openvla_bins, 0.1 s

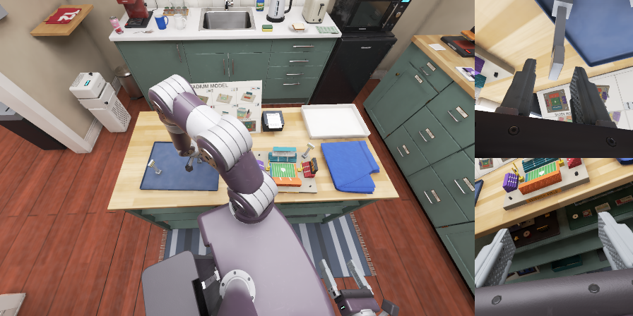R 326 350 572, -7 -59 81, 98 11 17, 94. L -119 -15 868, 36 13 92, -71 -61 36, 40. Base. Head 67 60. Camera 862, 1 -51 -86

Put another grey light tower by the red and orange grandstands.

128 128 128 128 128 128 255 128 135 139 128 128 128 108 128 128 128 128 128
